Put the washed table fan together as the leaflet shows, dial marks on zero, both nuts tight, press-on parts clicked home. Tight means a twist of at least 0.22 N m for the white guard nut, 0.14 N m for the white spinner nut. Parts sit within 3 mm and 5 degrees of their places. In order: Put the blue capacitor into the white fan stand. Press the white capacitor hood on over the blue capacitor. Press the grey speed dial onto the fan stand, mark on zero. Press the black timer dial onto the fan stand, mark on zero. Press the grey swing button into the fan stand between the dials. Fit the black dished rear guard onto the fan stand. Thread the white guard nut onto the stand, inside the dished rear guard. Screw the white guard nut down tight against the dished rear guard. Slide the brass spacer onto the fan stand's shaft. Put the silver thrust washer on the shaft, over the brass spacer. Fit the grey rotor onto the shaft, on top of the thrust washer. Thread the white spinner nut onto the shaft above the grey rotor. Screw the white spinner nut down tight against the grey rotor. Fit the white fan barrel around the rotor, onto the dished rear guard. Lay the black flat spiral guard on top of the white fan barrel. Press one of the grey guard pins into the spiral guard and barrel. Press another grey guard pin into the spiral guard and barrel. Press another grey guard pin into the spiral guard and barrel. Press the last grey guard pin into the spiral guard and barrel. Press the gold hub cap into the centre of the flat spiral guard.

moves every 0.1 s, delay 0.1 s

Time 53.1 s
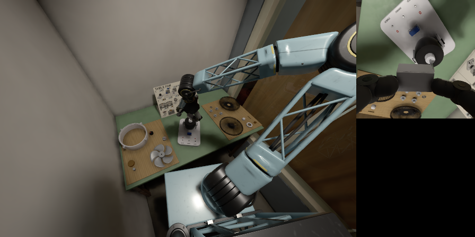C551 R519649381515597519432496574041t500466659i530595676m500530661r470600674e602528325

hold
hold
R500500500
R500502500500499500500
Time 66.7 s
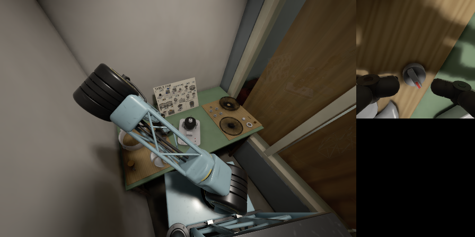C551 R469721379507600507569491571039t500467658i530625657m500530660r470625657e452551316

R500509500t500505500m500495500
R500503500t500509500m500492500
Rt500511500m500490500
Rt500510500m500495500
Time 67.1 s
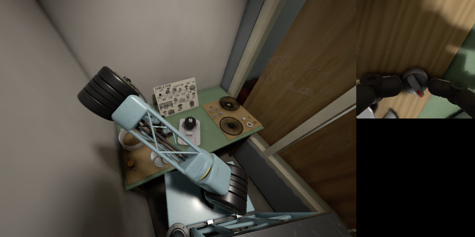C551 R469724379507600506570491571029t500472658i530625657m500525660r470625657e451554319

Rt500498499m500497498
Rt500499498i500498502m500494496r500497502
Ri500496503m500493496r500496504
Rt500502498i500495504m500493497r500494505
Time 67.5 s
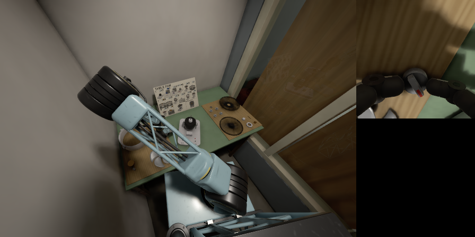C551 R469724379507600506570491571027t500473658i530624658m500523660r470623658e451554319

Rt500504498i500495504m500493498r500492506
Ri500492506m500493498
Rt500505498i500492506m500492497r500493505
R500497500t500506498i500492506m500491497r500493505
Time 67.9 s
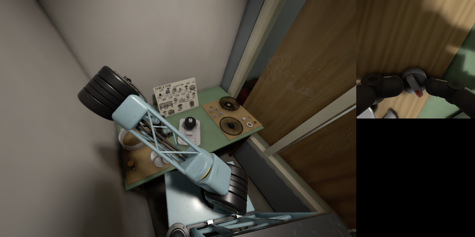C551 R469724379507600506570491571027t500472658i530617664m500523660r470615664e451554319

R501493500500499500500i500493505m500490496
R505485499500494500500t500507497i500494504r500494504
R510478498500487500500t500508497i500495503m500488495r500494503
R518478497499478501500i500496502r500494503
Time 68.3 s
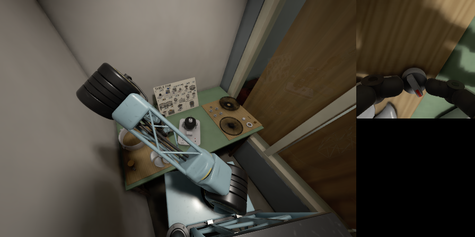C551 R470720379507600507566491575027t500472658i530608669m500523660r470608669e453552318

R524484496499470501500i500496502m500486494r500495503
R529488497499466500500t500509496i500495503m500485493r500496502
R528488496499466500500t500510496i500495503r500496502e547475525
R527488495498467500500t500510495i500494503m500484492r500496502e547478522
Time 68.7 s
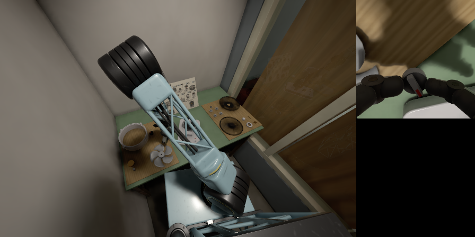C551 R480714377503600508529491595026t500473658i530603672m500522661r470602672e469539325

R528489496498466500500t500511495i500495502m500483492r500496502e548480521
R529489496498465500500i500496502r500496502e548482518
R530488495498463500500i500497502r500496502e547483514
R531487495498461500500e546483511
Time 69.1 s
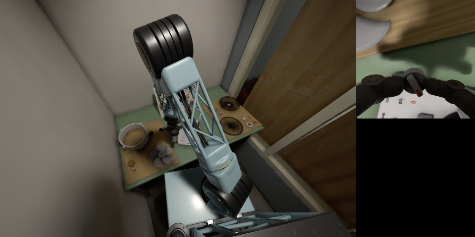C551 R491709375499600507480493598026t500473658i530598675m500523661r470598675e489530334

R533486495498459499500
R533489496499459499500
R530495496499463499500
R520507497499476500500
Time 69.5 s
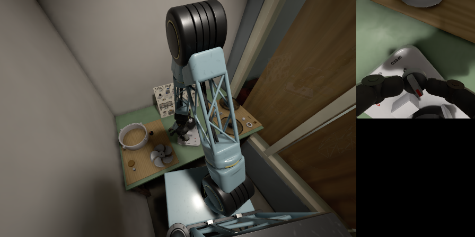C551 R504704373497600504429495570026t500473658i530596676m500523661r470596676e508524337

R508516498499490500500
R501514500
R499506500
hold
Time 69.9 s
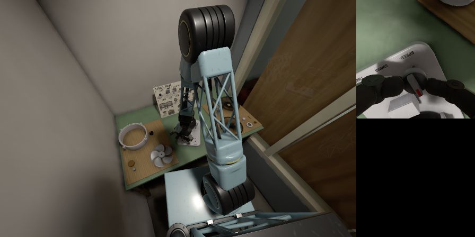C551 R508709372497600503419496559026t500473658i530596676m500523661r470596676e515527344

hold
hold
hold
R501507500501500501500
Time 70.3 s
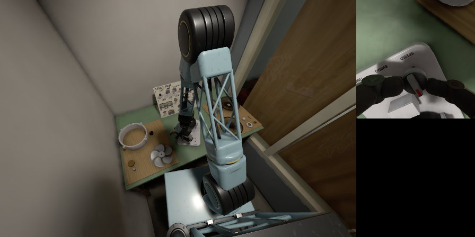C551 R508709372497600503419496559026t500473658i530596676m500523661r470596676e515527344

R501515500501500502500
R502516500501501503500
R501511501
R500508500
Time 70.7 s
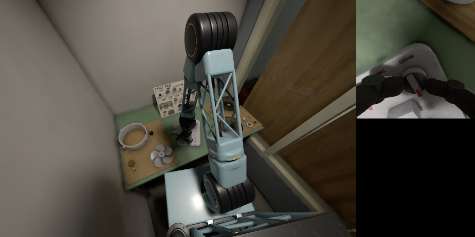C551 R508714372495600504420493560026t500473658i530596676m500523661r470596676e520530350

R499508500
R500506500
hold
hold
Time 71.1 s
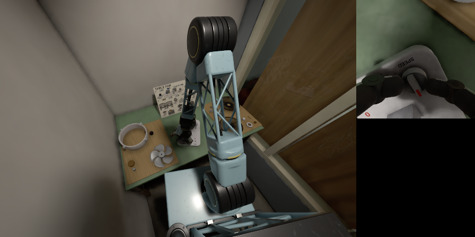C551 R508717372494600504420493560026t500473658i530596676m500523661r470596676e522533354

hold
R500504500
R500509500
R500512500
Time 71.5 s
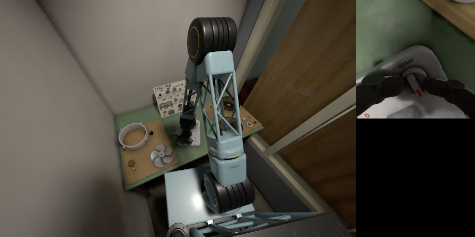C551 R508718372494600504420493560026t500473658i530596676m500523661r470596676e522534355

R501512500
R501511500
hold
R500505500
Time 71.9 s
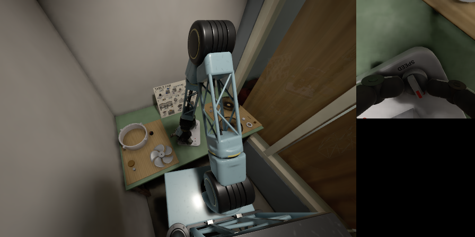C551 R508719373494600504420492559027t500473657i530596676m500524658r470596676e522535358

R500501500
R501497500
R501494500
R501494500
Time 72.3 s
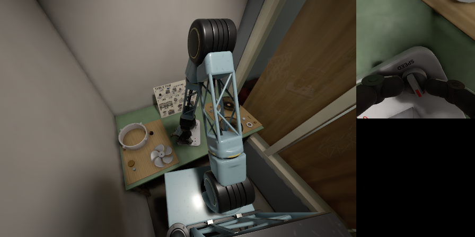C551 R508718372494600504420493559026t500473658i530596676m500523661r470596676e523535356

Rm500482490r500499501
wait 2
R500499500t500505497m500491495
R500500500t500500499m500500501r500501499
Rt500499500m500501500r500501499
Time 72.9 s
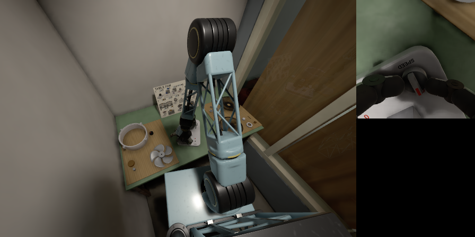C551 R508718372494600504420493559026t500473658i530596676m500522662r470595676e522534356

Rt500499500
R501496500t500498500m500502500
R500490500m500502500
R500481500t500495500i500510495m500506499r500510495
R497474500t500494500i500517490m500507499r500519489
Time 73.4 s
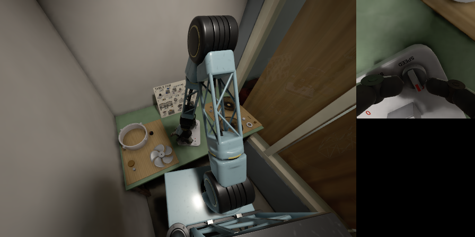C551 R508715372494600504420493560029t500472658i530596676m500524662r470596676e522532354

R484475505500504500500t500496500i500517490m500506499r500520488
R469480509500509500500i500514490m500503499r500518488e467489472
R455488513500514499500i500513490r500512491e459497478
R448494515500516499500i500511491m500500499r500508494e457504484
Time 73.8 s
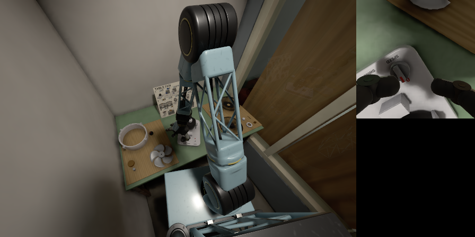C551 R500706375494600505425492566040t500467658i530615665m500530661r470619662e515525343

R443499517500518500500e457509488
R440500517501518500500r500502498e460511490
R441500516501517500500r500501499e465511492
R442499517501518500500i500501499e464512492
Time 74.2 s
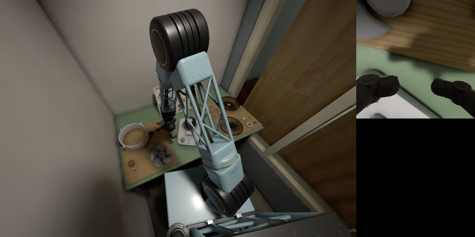C551 R477705382496600506444493582040t500467658i530624658m500530660r470624658e498528337

R441499517501518501500e460515488
R440500517501518501500e456517485
R443502516501517500500e456521485
R450509515501515500500
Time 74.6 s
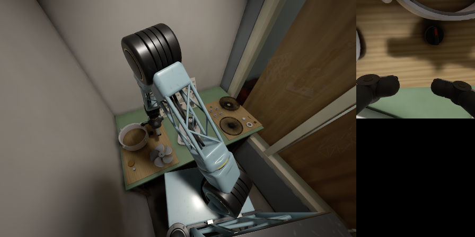C551 R452705389498600508467492594040t500467658i530624657m500530660r470624657e482534333

R463517510501511500500
R481522505501506501500
R495520502
R501511501
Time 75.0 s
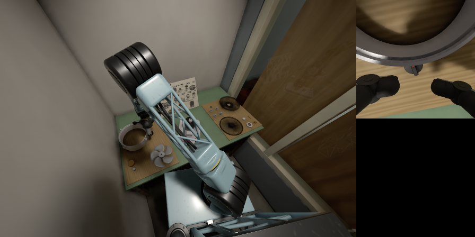C551 R440712393500600508480492598040t500467658i530625657m500530660r470624657e468544331

hold
hold
hold
hold
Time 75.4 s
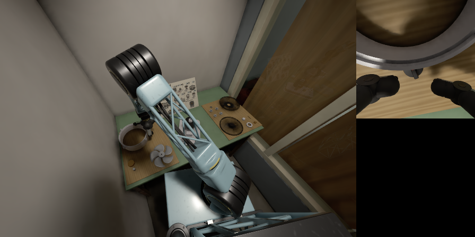C551 R439713393499600509480491598040t500467658i530625657m500530660r470624657e468545332

hold
R499510499
R499521499500499500500
R499524499
R500518500
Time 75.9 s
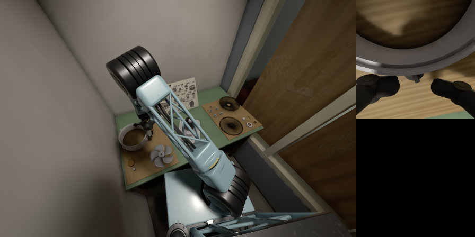C551 R439717392499600509479491597040t500467658i530625657m500530660r470624657e466548334

R501514500
R500512500
R500507500
hold
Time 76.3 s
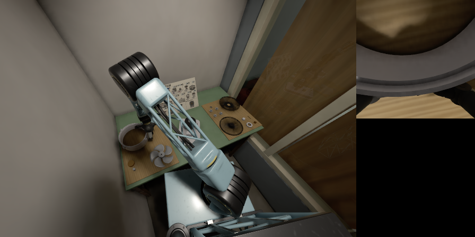C551 R439724392499600509479491597040t500467658i530625657m500530660r470624657e465553337

hold
R500500500t500503500m500498500
Rt500506500m500495500
Rt500509500m500491500
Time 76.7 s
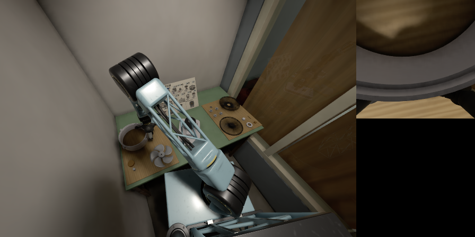C551 R439725392499600509479491597039t500467658i530625657m500530660r470624657e464553338

Rt500511500m500489500
Rt500503500m500497500
Rt500499498i500498502m500496497r500498502
Ri500494505r500495504
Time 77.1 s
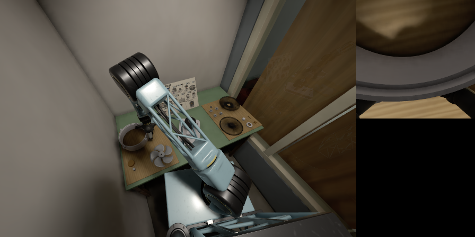C551 R439724392499600509479491597027t500474659i530625657m500525661r470624657e464553338

Rt500502498i500493506m500493497r500494505
Rm500495499
Ri500495504m500496500r500495504
hold
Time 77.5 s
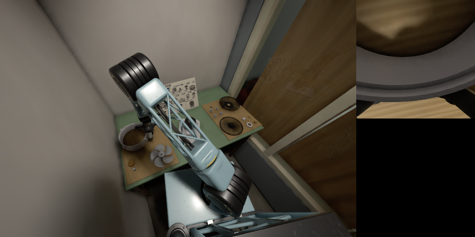C551 R439724392499600509479491597027t500473658i530618662m500522659r470619662e464553338

Ri500497502r500496503
R500497500
R501492500
R502481500500501500500
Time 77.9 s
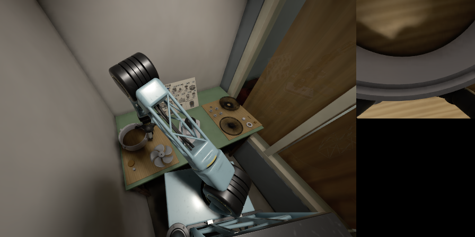C551 R439724392499600509479491597026t500473658i530615665m500522660r470615665e465553337

R505470499500504500500t500504499m500495498
R517460496500512500500
R533458492499522499500
R547464489499532500500
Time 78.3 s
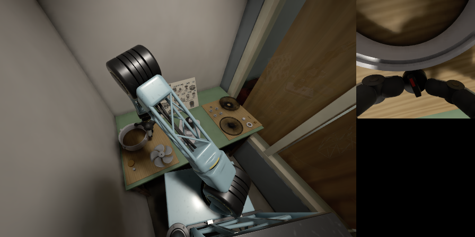C551 R442713392499600509486491599025t500473658i530614665m500522660r470615665e468544332

R556473487499538500500
R560479486499540500500
R561480486499541499500
R561479485499542499500
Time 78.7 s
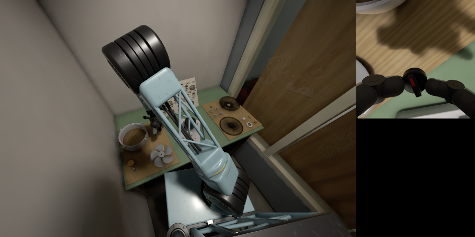C551 R463701387502600508536492593025t500474658i530614665m500522660r470615665e476532323

R561479486499542499500
R561480486499541500500e512485484
R562480486499541500500
R561480486499541500500
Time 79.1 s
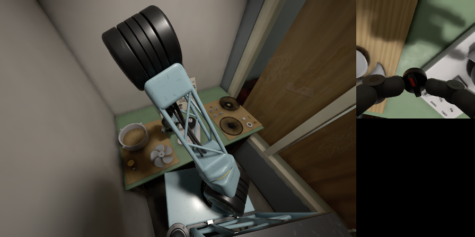C551 R488692381505600504582493557025t500474658i530614665m500522660r470615665e482525316

R562481486499542499500t500504498i500499501m500494498r500499501
R563486486499542499500t500505498i500497502m500493497r500497502
R562494486499542499500e506499505
R554511487500536499500t500506497i500495503m500491496r500497502e490513519
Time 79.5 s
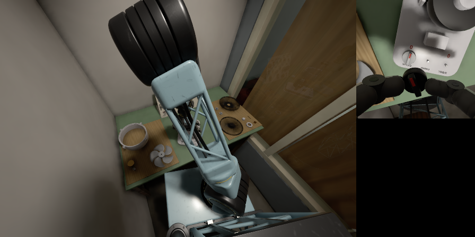C551 R513684375505600500600495502025t500474658i530614666m500522660r470614666e490519312

R545526490500530499500i500496503r500496503e479525534
R532538493500521499500t500507497i500495503m500490496r500495503e481532545
R520544496500513499500i500495503m500489495
R511543498500507499500
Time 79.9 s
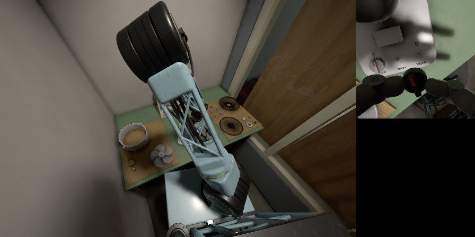C551 R532693370504600498591495459025t500474658i530609669m500522660r470609669e486527325

R504535499t500508496i500496502m500487494r500496502e514517538
R501523499t500509496i500496502m500486494r500495503e515509525
R500510500i500495503m500486493r500494503e509503511
Rt500510496i500495503m500485493r500495503e503501502
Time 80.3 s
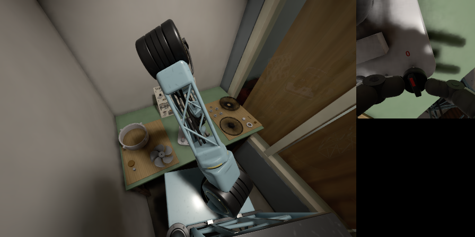C551 R534708369505600497588494453025t500474658i530604672m500522660r470604671e489536341

R499499500t500510495i500495503m500484492r500495502
Rt500511495i500496502r500495502
Ri500496502r500496502
R500500500
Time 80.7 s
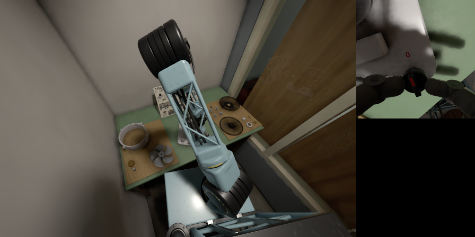C551 R534709369505600497588494454025t500474659i530598675m500522660r470598675e489535341

hold
hold
R500508500500502501500i500498500r500498501
R500515501500503502500
R501515501500503502500
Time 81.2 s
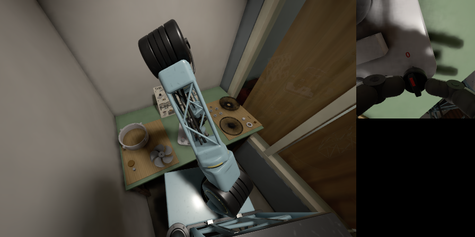C551 R534710370505600497588495453025t500474659i530595676m500522660r470596676e490536343

R500511500
R499509499
R500509500
hold
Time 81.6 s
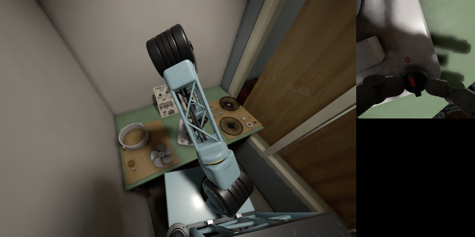C551 R534715370503600497587496451025t500474659i530594676m500522660r470595676e493539349

hold
hold
hold
R500505500e497506504
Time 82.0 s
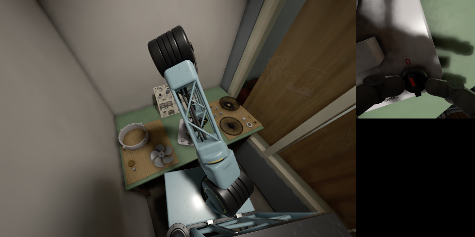C551 R534716370503600497587496451025t500474659i530594676m500522660r470595676e493540350

R500509500
R500512500
R501513500
R501512500499500500500
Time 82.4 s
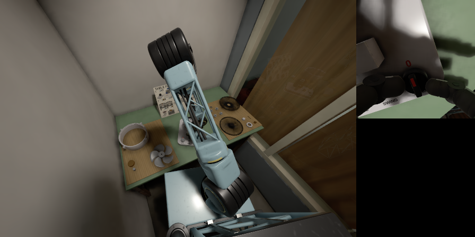C551 R534718370503600498587496451026t500474657i530594676m500523660r470595676e493542351

hold
R501506500
R501502500
R501498500
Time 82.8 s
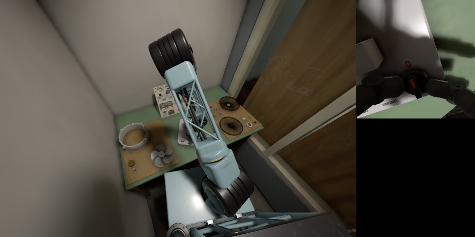C551 R534719370502600497587497451026t500474656i530594676m500523658r470595676e493542352

R501495500
R501495500
hold
hold
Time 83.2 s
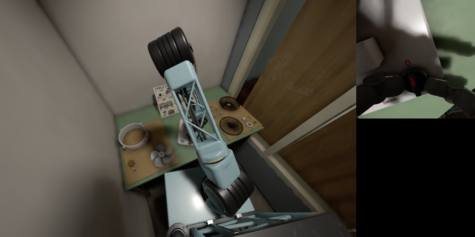C551 R534717370503600497587496451025t500474659i530594676m500522661r470595676e493541350

Rt500511494m500483490
R500498500t500508496m500487493
R500499500t500503499m500495498
R500500500t500499500m500501500
hold
Rt500498500m500502500
R500496499t500498500
R500489499t500496500i500504498m500505500r500504498
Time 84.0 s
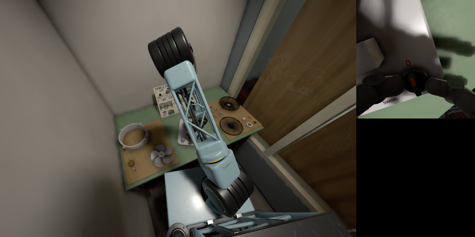C551 R534717370503600497587496451026t500473659i530594676m500523662r470595676e493541351

R500477500t500494500i500512494m500507499r500512494
R500467500t500504499i500530481m500498498r500530481
R499458500t500505498i500526484m500493497r500525483
R498452500t500504499i500519487m500497499r500518486e489472451
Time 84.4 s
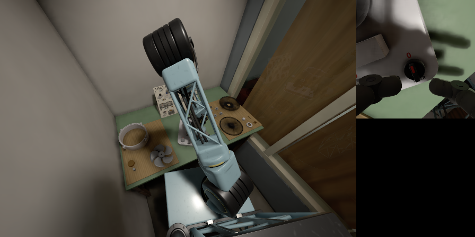C551 R534707370502600497587496451032t500471659i530613666m500526661r470613666e492535343

R485458501500496500500t500503500m500497500r500507494e485478450
R464474502500490500500t500502499i500500499m500496499r500501499e479488457
R454489502500479499500t500499500i500500499m500499500r500501499e482494468
R462497499500465499500t500499500
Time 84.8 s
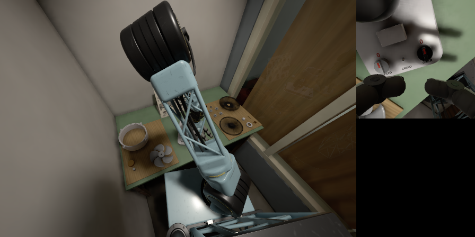C551 R525692370502600498591497459022t500475658i530623659m500521659r470624657e487526324

R475501495500456499500t500501501i500503497
R484501493500453500500i500503497m500501501
R485500493500453500500t500502500i500503497
R486500493500453500500
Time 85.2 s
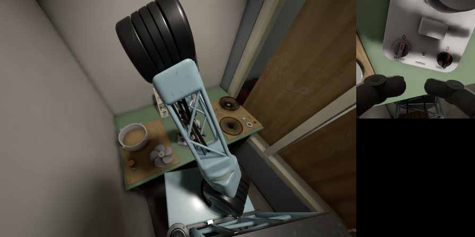C551 R515693368505600500598495520023t500476658i530619662m500522660r470624657e489522318

R486500493500453500500i500503497
R486500493500453500500i500503497
R487500493500454500500i500503497
R487500493500454501500i500504497
